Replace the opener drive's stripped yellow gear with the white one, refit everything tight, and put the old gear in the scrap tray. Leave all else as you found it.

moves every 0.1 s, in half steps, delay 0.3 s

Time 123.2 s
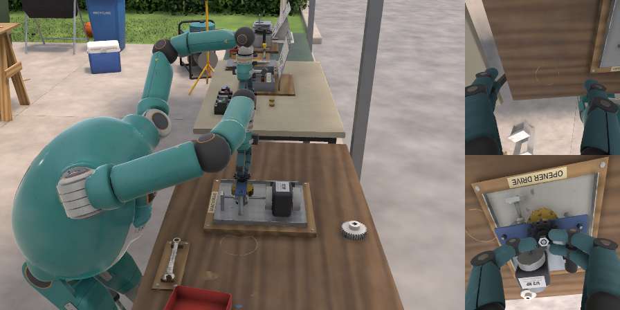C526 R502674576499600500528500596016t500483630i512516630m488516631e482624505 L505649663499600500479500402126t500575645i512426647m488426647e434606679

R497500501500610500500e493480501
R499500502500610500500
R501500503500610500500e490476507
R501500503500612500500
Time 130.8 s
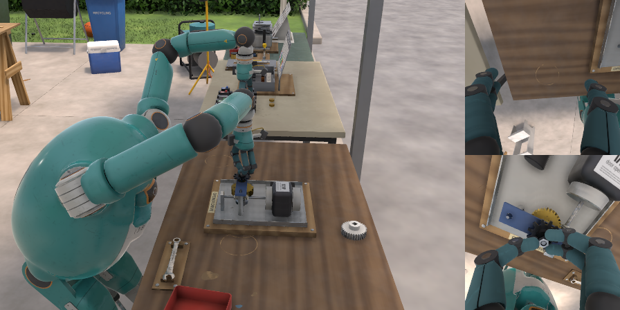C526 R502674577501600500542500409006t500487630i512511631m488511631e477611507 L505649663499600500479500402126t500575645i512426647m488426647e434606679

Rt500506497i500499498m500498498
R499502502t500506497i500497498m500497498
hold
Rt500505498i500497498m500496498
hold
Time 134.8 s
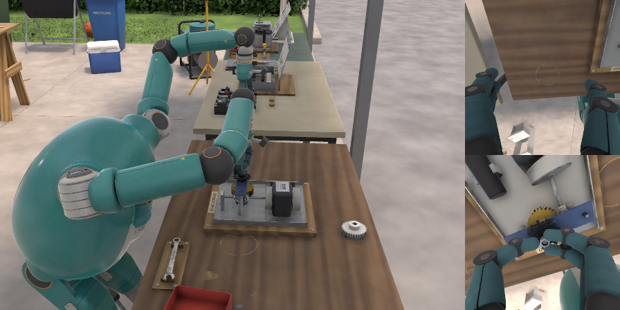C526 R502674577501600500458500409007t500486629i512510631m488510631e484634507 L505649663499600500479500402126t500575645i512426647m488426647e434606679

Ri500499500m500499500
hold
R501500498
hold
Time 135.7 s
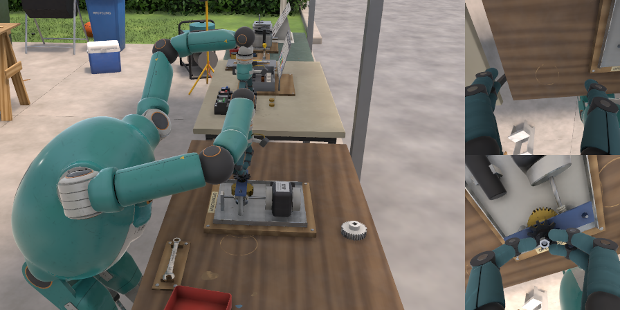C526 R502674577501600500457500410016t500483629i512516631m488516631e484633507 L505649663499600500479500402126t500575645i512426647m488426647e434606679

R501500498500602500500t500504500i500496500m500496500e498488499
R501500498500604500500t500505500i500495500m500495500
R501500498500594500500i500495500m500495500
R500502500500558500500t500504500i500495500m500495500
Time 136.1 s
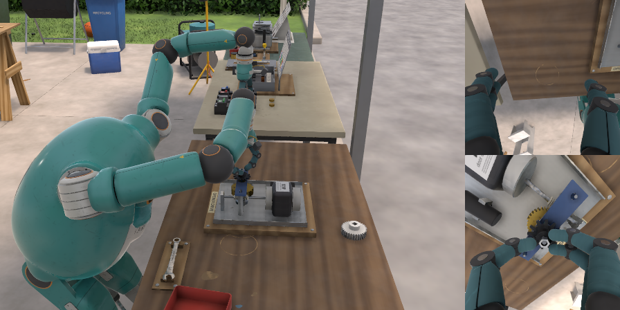C526 R502674577500600500414500448016t500483629i512516631m488516631e484632507 L505649663499600500479500402126t500575645i512426647m488426647e434606679

R500500500500522500500t500503500i500495500m500495500
R500500500t500499500i500495500m500495500
Ri500500499m500495500
R500500500500494500500t500501499i500499499m500499499
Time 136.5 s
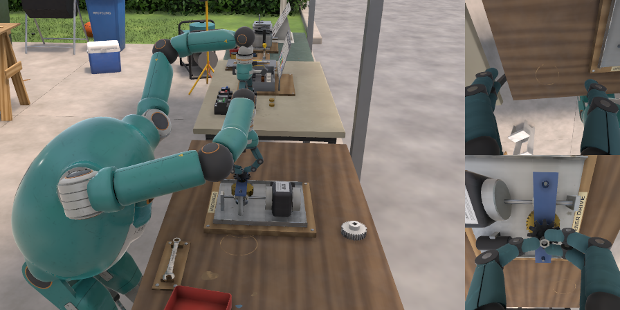C526 R503674577500600500400500501005t500488630i512510631m488510631e483631506 L505649663499600500479500402126t500575645i512426647m488426647e434606679

R502500501500464500500t500505498i500498498m500499498
R502500501500434500500t500505497i500496498m500498497e500502500
R499500502500420500500t500503498i500497498m500498498
R499500502500418500500t500503499i500496499m500497499
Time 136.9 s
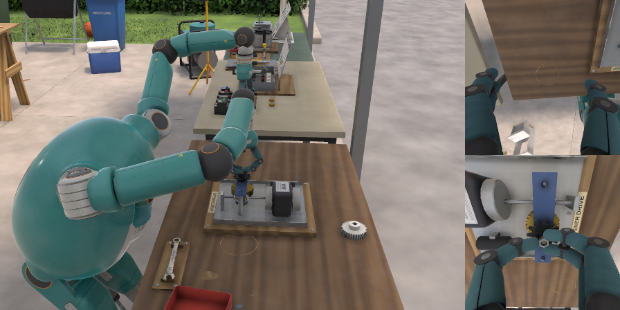C526 R502674577500600500400500497004t500488630i512509631m488508631e483631506 L505649663499600500479500402126t500575645i512426647m488426647e434606679

R499500502500416500500
R500500500500422500500t500503499i500496499m500497499e502504501
R500500500500452500500t500504498i500496498m500496498
R500500500500484500500
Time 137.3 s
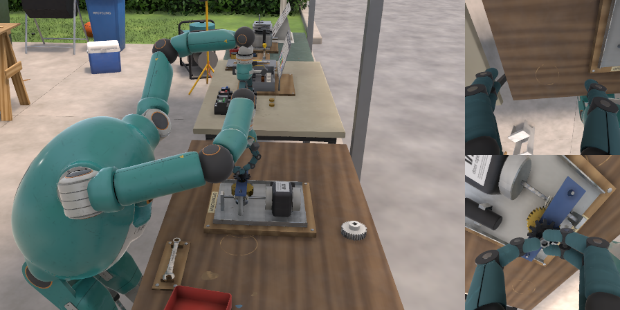C526 R502674577500600500419500441002t500489629i512508631m488508631e484632507 L505649663499600500479500402126t500575645i512426647m488426647e434606679

Rt500505498i500496498
Rm500496498
hold
Ri500495497
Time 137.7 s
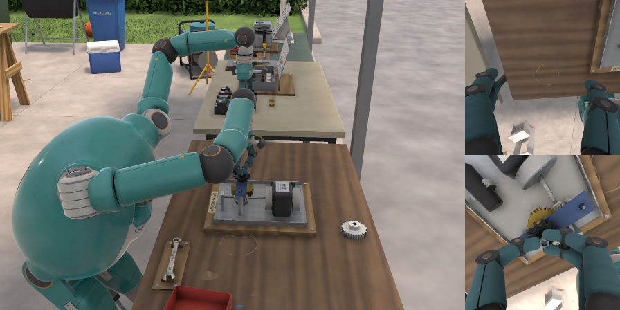C526 R502674577501600500440500420001t500489629i512508631m488508631e484633507 L505649663499600500479500402126t500575645i512426647m488426647e433605679

R500498500
R500494500
R500490500
R500492500
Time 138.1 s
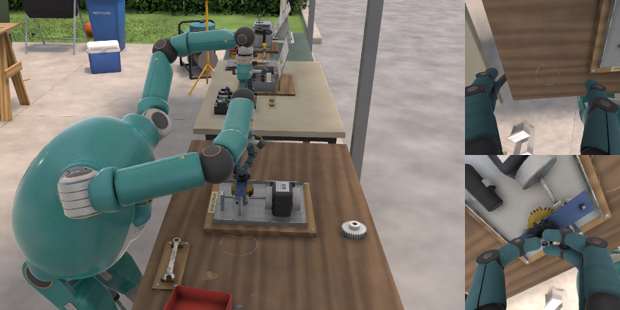C526 R502674577501600500439500421001t500490629i512508631m488508631e484633507 L505649663499600500479500402126t500575645i512426647m488426647e433605679

hold
hold
R500488500
R499478497
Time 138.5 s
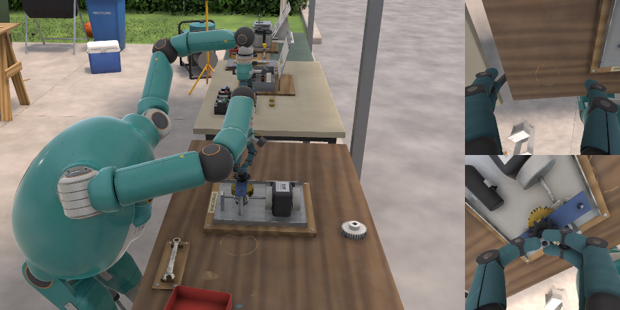C526 R502673577501600500439500421001t500490629i512508631m488508631e484632507 L505649663499600500479500402126t500575645i512426647m488426647e433605679

R499474493500504500500e494474493
R500478482500512500500e495472482
R495484463500528500500e495472458
R491488443500542500500e497480437
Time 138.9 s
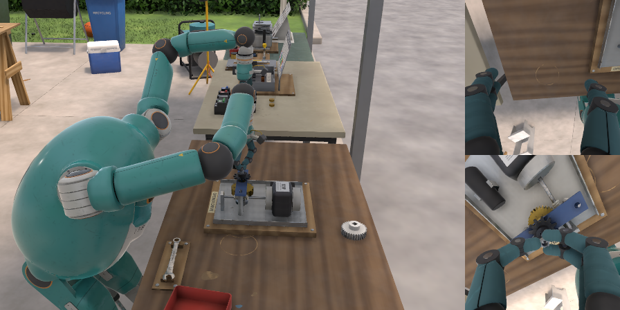C526 R502670577501600500439500421001t500490629i512508631m488508631e483631507 L505649663499600500479500402126t500575645i512426647m488426647e433605679

R490494427500552500500e498490428
R489498420501558503500e494494418
R487500419501560503500
R487500419500560500500
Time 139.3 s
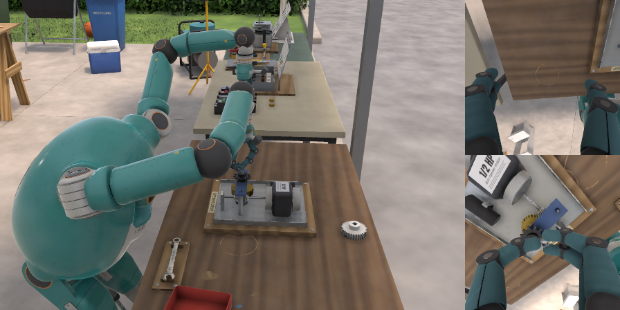C526 R501666567501600500422501438001t500490629i512508631m488508631e482625499 L505649663499600500479499402126t500575645i512426647m488426647e434606679

R488500417500558500500
R490500418499560502500
R490500418499560502500
R488500417499560502500e463490423
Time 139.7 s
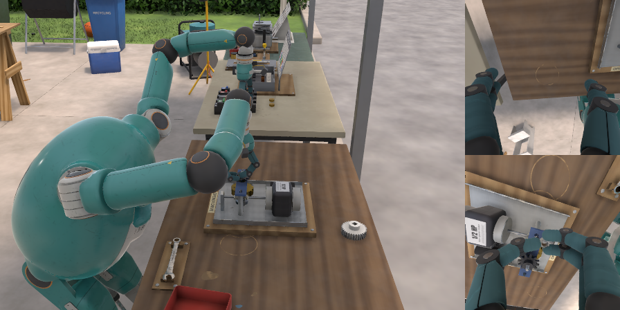C526 R498666550501600501402501478001t500490629i512508631m488508631e480624481 L505649663499600500479499402126t500575645i512426647m488426647e433606679

R488498417499560502500
R487498419499560502500
R489500420498560499500
R489500420498560499500
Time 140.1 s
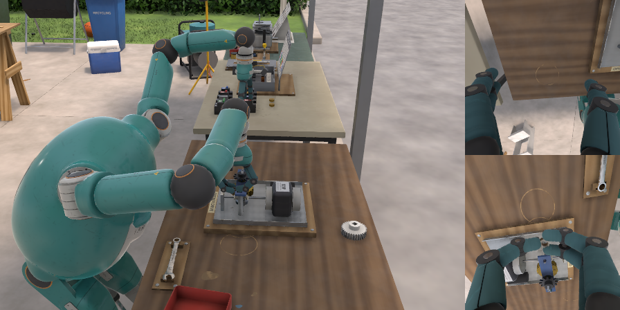C526 R496666531500600501403500523001t500490629i512508631m488508631e474623463 L505649663499600500479499402126t500575645i512426647m488426647e434606679

R489504420499560502500e447494440
R489510424499562502500
R490522431500564500500
R491538443500566500500
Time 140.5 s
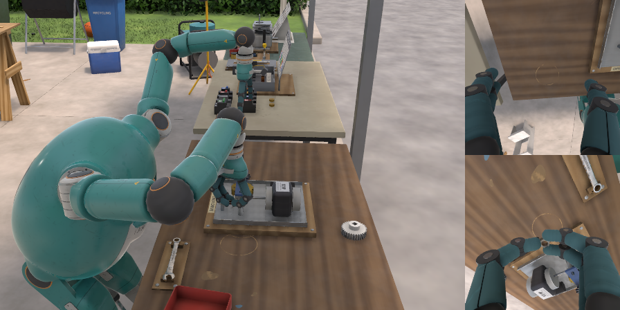C526 R494666513501600500423501564001t500490629i512508631m488508631e464623448 L505649663499600500479499402126t500575645i512426647m488426647e434606679

R495556460500566500500
R497570474499566502500
R500578487499562502500
R500582496500558500500
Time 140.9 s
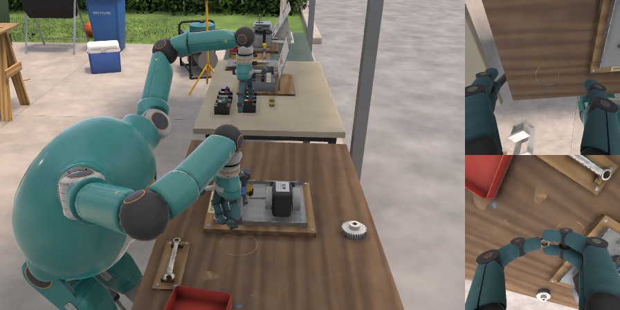C526 R492673499501600500462500593001t500490629i512508631m488508631e453624437 L505649663499600500479499402126t500575645i512426647m488426647e434606679

R500578500500554500500
R499572502500546500500
R499562502500532500500
R498552499500518500500
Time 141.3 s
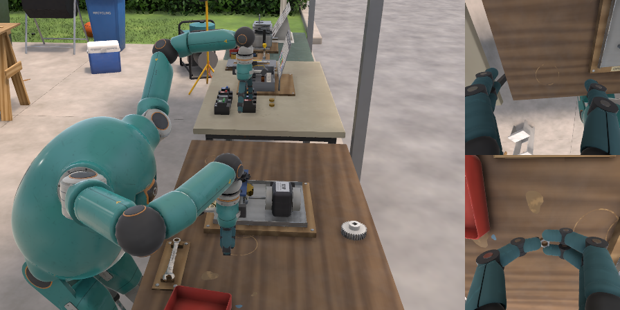C526 R491690497500600500507500600001t500490629i512508631m488508631e452630434 L505649663499600500479500402126t500575645i512426647m488426647e434606679

R500540500
R500526500
R500512500
hold
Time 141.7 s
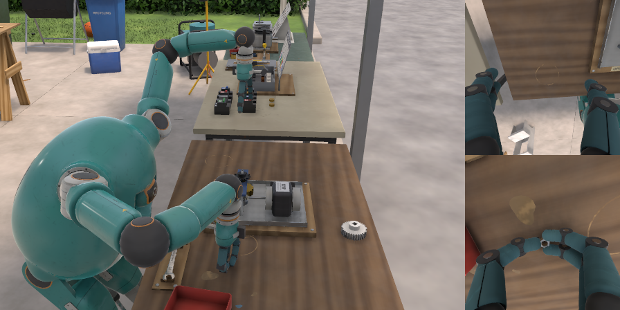C526 R491703497500600500528500596001t500490629i512508631m488508631e453636433 L505649663499600500479500402126t500575645i512426647m488426647e434606679

hold
R500500500i500496498m500495497
R500504500
R500510500
R500512500
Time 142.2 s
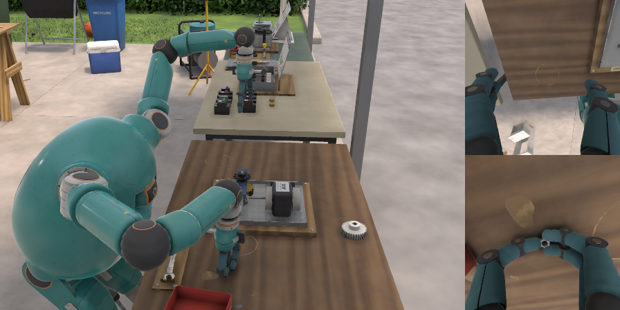C526 R491705497500600500528500596001t500490629i512508631m488508631e453638433 L505649663499600500479500402126t500575645i512426647m488426647e434606679

R500510500498500499500t500502499i500498499m500497499
R500500500500500500500t500501500i500499500m500499500
Rt500499500i500502500m500502500
Rt500497500i500503500m500503500
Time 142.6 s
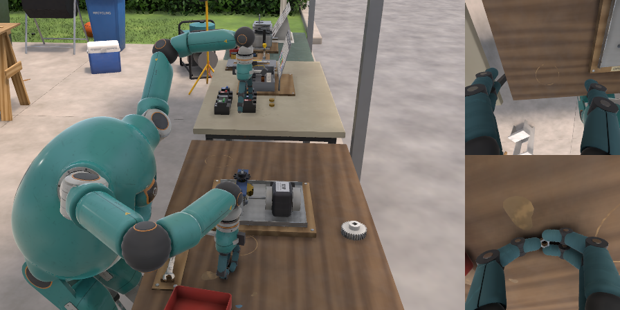C526 R491707497500600500528500596001t500490629i512508630m488507630e454639433 L505649663499600500479500402126t500575645i512426647m488426647e434606679

Rt500496500i500504500m500504500
Rt500493501i500507500m500508500
Rt500493501i500508500m500508500
Rt500494500i500505500
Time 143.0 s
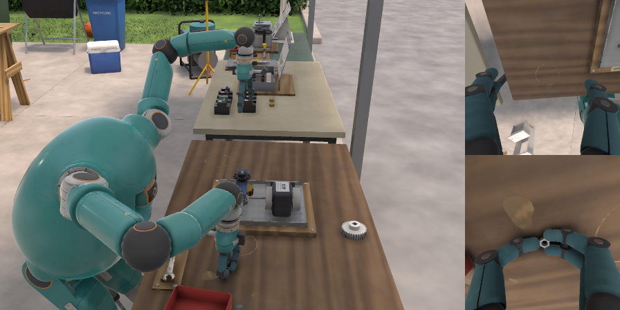C526 R491707497500600500528500596005t500487629i512510631m488509630e454639433 L505649663499600500479500402126t500575645i512426647m488426647e434606679

Rt500495500i500502500m500502500
R500500500498500499500
Rt500499500
Rt500503500
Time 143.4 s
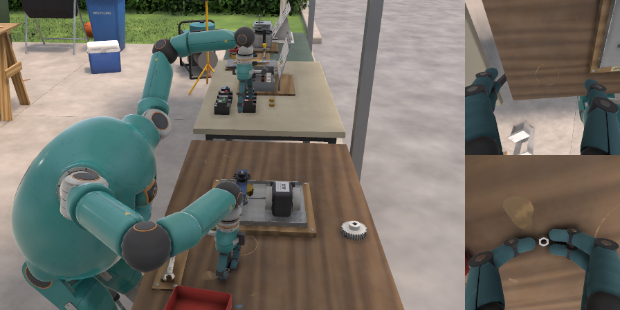C526 R491707497500600500528500596019t500481629i512517631m488517630e454639433 L505649663499600500479500402126t500575645i512426647m488426647e434606679

hold
Ri500499500
hold
R501498498
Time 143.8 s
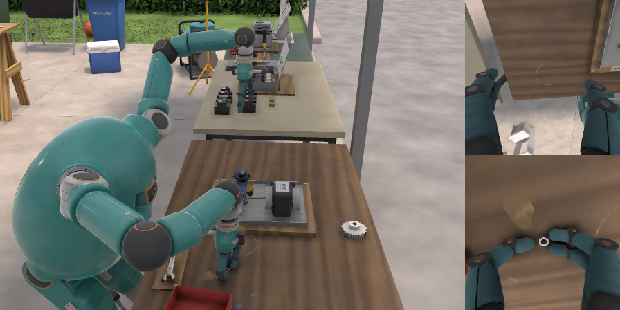C526 R491707497500600499528501596020t500480629i512517631m488517630e454639433 L505649663499600500479500402126t500575645i512426647m488426647e434606679

R501486498
R500470500503498499500t500494500i500507500m500506500
R500448500503488499500t500492500i500508500m500507500
R500428500502476501500
R500412500501468503500t500497500
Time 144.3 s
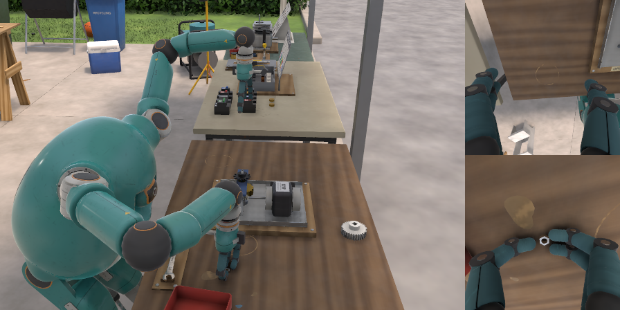C526 R491706497500600499528501596017t500482629i512516630m488517630e454638433 L505649663499600500479500402126t500575645i512426647m488426647e434606679

R501406503503462504500
R503404508503458504500i500501500m500501500e501462512
R505412518502456501500e512464521
R505428536502454501500e527470532
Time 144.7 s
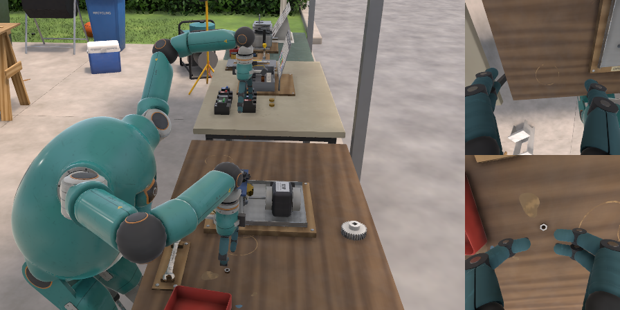C526 R491691497500600501513499599032t500475629i512524631m488524630e452633433 L505649663499600500479500402126t500575645i512426647m488426647e434606679

R508446554501454503500
R511466571501454503500
R513482586504452502500
R513494590504454502500
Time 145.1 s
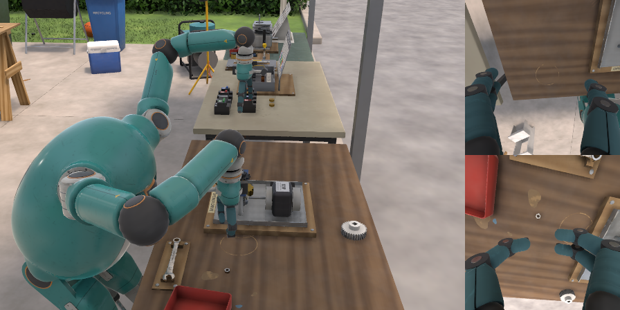C526 R492672501498600502479497598033t500474629i512524631m488524631e454625437 L505649663499600500479500402126t500575645i512426647m488426647e434606679

R513498595502456501500
R513500595502458501500e549496578
R513500595502456501500e545498583
R513500595503456499500e540500585
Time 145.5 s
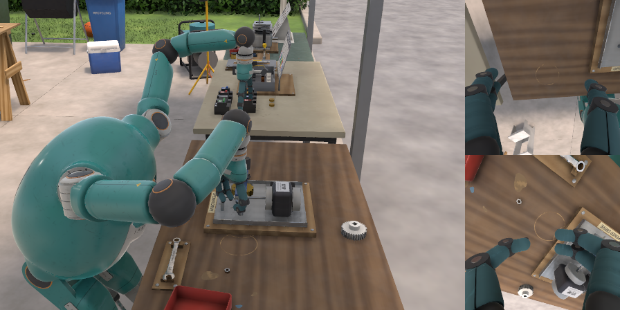C526 R494667519495600503446495584033t500474629i512524631m488524631e467624451 L505649663499600500479500402126t500575645i512426647m488426647e434606679

R513500595503458499500e534504587
R513502595503458499500e528502591
R513500595502456501500e521502592
R513500595503456499500e516502594
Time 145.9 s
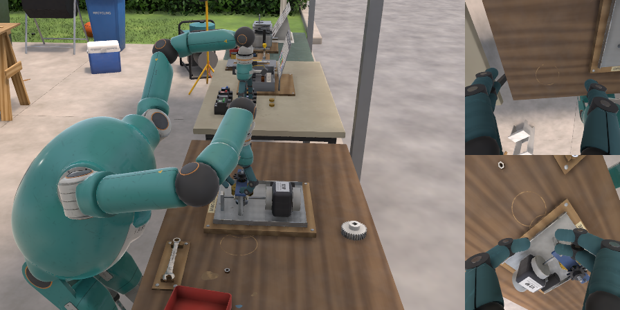C526 R497667540493600502422494562033t500474629i512524631m488524631e477624469 L505649663499600500479500402126t500575645i512426647m488426647e434606679

R512500592503458499500e510504593
R512500583503462499500e502502585
R510500569503468499500e498500574
R507500547503476499500
